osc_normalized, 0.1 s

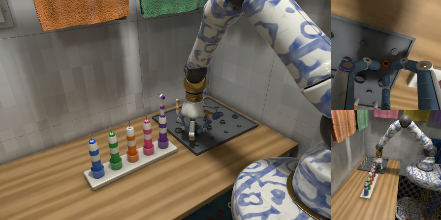R 517 -23 30, 0 -1 -100, 27 96 -1, 28, tips 0 -22 133, 19 11 133, -18 11 133. Base. Camera -53 477 567, 72 -48 -50, -56 -83 -2

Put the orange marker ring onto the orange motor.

[0.000, 0.001, -0.026, 0.000, 0.000, 0.000, 0.60, 0.000, 0.000, 0.000, 0.000, 0.000, 0.000, 0.000, 0.000, 0.000, 0.000, 0.000, 0.000]
